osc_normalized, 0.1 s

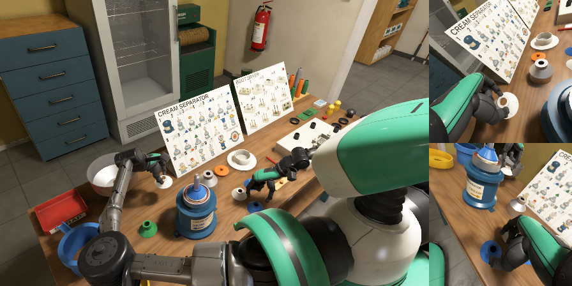R 434 -27 800, -20 17 -96, 64 76 0, 37, tips 16 11 124, 15 83 125, 6 43 74, -10 40 66, -22 39 59. L 593 301 860, -11 -23 -97, -90 43 0, 14, tips 15 -26 124, 15 -67 125, 6 -44 67, -10 -41 60, -21 -40 54. Camera -80 401 1586, 70 -31 -64, -36 -93 6

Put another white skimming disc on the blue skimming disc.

[0.000, 0.000, 0.000, 0.000, 0.000, 0.000, 0.22, 0.000, 0.000, 0.000, 0.000, 0.000, 0.000, 0.000, 0.000, 0.000, 0.000, 0.000, 0.000, 0.000, 0.000, 0.000, -0.052, -0.032, 0.131, 0.000, 0.000, 0.000, 0.99, 0.000, 0.000, 0.000, 0.000, 0.000, 0.000, 0.000, 0.000, 0.000, 0.000, 0.000, 0.000, 0.000, 0.000, 0.000]
